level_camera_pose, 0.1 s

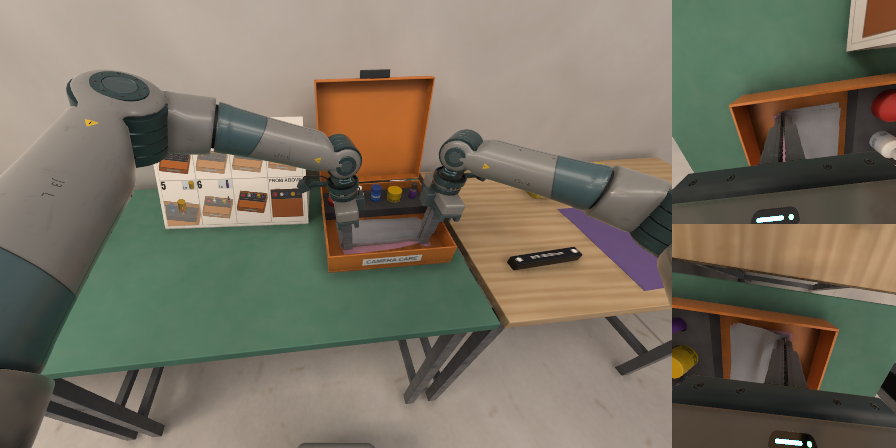R 236 530 499, -8 100 0, 10 0 -99, 2. L 30 529 478, 8 100 1, -11 0 99, 5. Base. Head 0 44. Camera 561, 0 69 72, 100 0 0
R559633375492600500510500401002 L507632370508600501489500599005 B500500500 E500500

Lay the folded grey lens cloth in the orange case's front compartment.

R559632374492600499511500401029 L508632368508600501489500599025 E499499
